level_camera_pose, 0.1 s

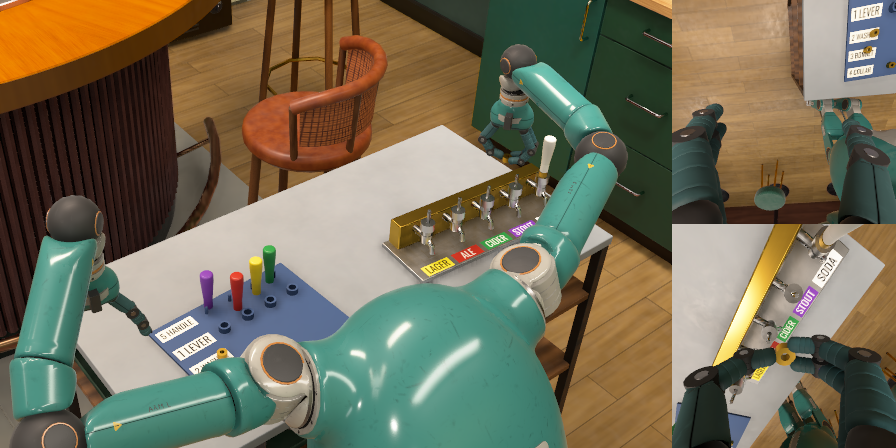R 410 1137 1678, 4 100 -3, 93 -5 -37, 11, tips 0 -16 129, 12 12 130, -12 13 131. L -322 1028 992, 1 100 0, 87 -1 50, 126, tips 0 75 145, 12 -74 147, -12 -74 147. Base. Camera 1335, 2 62 78, 100 -4 0
R603784670504600497593495463011t500500500i500500500m500500500 L419757498501600500587499550126t500500500i500500500m500500500 B500500500

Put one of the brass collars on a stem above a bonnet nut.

R610789676505600498594495466000t500503499i500497499m500495498
